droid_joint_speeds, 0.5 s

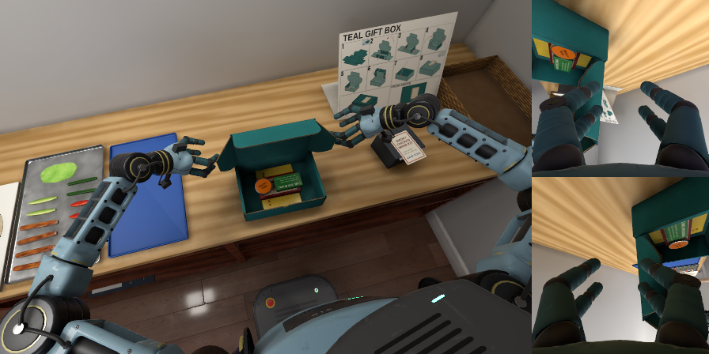R joints 86 68 -87 103 -69 46 60, 559 -197 1048, 41 61 -67, -83 56 1, 49, tips 19 -33 132, 19 33 131, -19 33 131, -19 -33 131. L joints 91 66 -94 97 -62 46 51, 570 199 1046, 38 -64 -67, 85 52 -1, 49, tips 19 33 131, 19 -33 131, -19 -32 131, -19 34 131. Torso joints 721. Base. Camera 171 106 1681, 41 -8 -91, -24 -97 -2

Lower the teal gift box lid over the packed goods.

[-0.10, -0.33, 0.16, -0.47, 0.46, 0.47, -0.81, 0.56, 0.000, 0.000, 0.000, 0.000, 0.000, 0.000, 0.000, 0.000, 0.000, 0.000, 0.000, 0.000, -0.13, -0.33, 0.17, -0.48, 0.39, 0.50, -0.73, 0.56, 0.000, 0.000, 0.000, 0.000, 0.000, 0.000, 0.000, 0.000, 0.000, 0.000, 0.000, 0.000, 0.000, 0.000, 0.000, 0.000]
